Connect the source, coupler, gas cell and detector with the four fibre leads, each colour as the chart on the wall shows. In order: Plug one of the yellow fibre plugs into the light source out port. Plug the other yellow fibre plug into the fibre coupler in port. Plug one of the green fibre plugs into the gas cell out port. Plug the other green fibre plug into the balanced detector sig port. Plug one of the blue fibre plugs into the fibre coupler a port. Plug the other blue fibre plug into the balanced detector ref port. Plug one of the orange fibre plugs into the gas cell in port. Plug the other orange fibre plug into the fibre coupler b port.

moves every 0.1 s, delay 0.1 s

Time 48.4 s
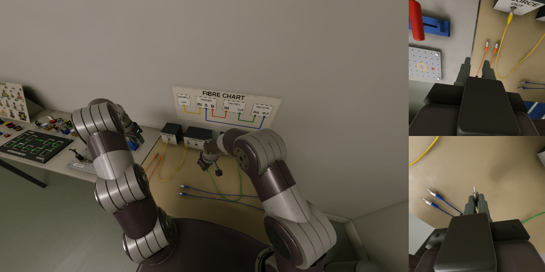C545 R510664353487598518582500558011e535559298 L410643380505598519597500476030e437554315

R554498503500517499500
R555498503500518500500
R555497504500518500500
R554497504500517499500
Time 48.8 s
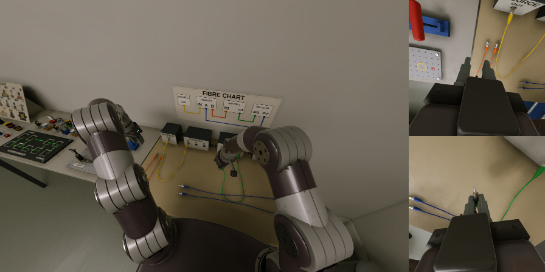C545 R529663355491598520592501539011e545556297 L410643380505598519597500476030e437554315

R554497503500517499500
R554498503500518499500
R555498503500518499500
R555498504500517499500
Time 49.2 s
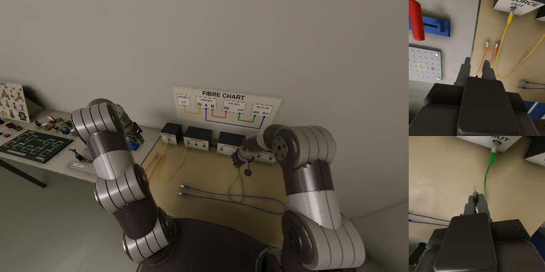C545 R551663356496598521599500515011e555556297 L410643380505598519597500476030e437554315

R555498504500517499500
R552500505500517499500
R543506510501516499500
R533513515501513500500
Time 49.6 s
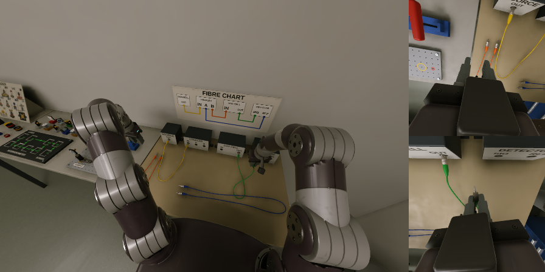C545 R573663359502598521600500490011e564558300 L410643380505598519597500476030e437555315

R520515517500509500500
R511515515500506499500
R505511511501504499500
R502506507
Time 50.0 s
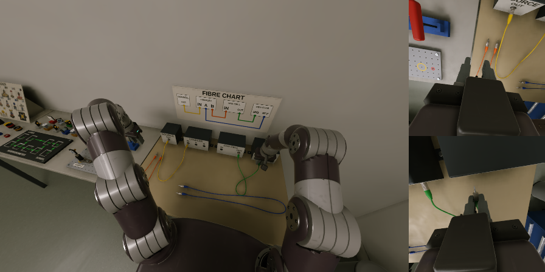C545 R580669365505598521598500479011e567565306 L409643380505598519597500476030e437554315

R501502503
hold
hold
R501500499
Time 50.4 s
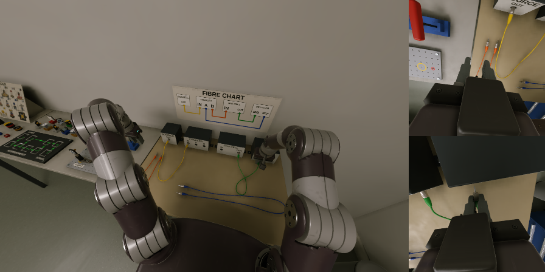C545 R580670367505598522597500478011e567566307 L410643380505598519597500476030e437554315

hold
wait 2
R502500499500501500500
R503500500
R503500500
